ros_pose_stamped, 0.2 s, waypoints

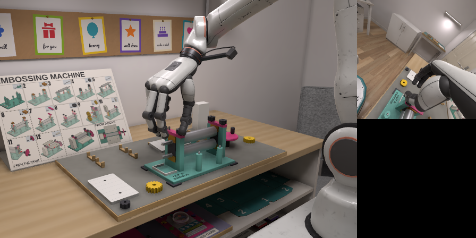R 492 125 158, -2 4 -100, -5 100 4, 33, tips 41 46 174, 33 99 178, 9 100 178, -14 57 94, -30 55 85. Base. Camera -159 634 415, 75 -61 -27, -63 -78 2
pose: {position: {x: 0.4919, y: 0.1252, z: 0.1580}, orientation: {x: 0.023, y: -1.000, z: -0.018, w: 0.008}}
gripper: {position: 0.0327}
thumb: {thumb_x: 0.0411, thumb_y: 0.0455, thumb_z: 0.1740}
index: {index_x: 0.0334, index_y: 0.0993, index_z: 0.1782}
middle: {middle_x: 0.0086, middle_y: 0.0998, middle_z: 0.1777}
ring: {ring_x: -0.0139, ring_y: 0.0571, ring_z: 0.0940}
little: {little_x: -0.0302, little_y: 0.0552, little_z: 0.0847}
base: {forward: 0.0000, left: 0.0000, turn_left: 0.000}

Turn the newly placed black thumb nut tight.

pose: {position: {x: 0.4881, y: 0.1165, z: 0.1583}, orientation: {x: 0.034, y: -0.999, z: -0.014, w: 0.002}}
gripper: {position: 0.0423}
thumb: {thumb_x: 0.0143, thumb_y: 0.0347, thumb_z: 0.1761}
index: {index_x: 0.0335, index_y: 0.0991, index_z: 0.1782}
ring: {ring_x: -0.0139, ring_y: 0.0572, ring_z: 0.0942}
little: {little_x: -0.0298, little_y: 0.0553, little_z: 0.0847}
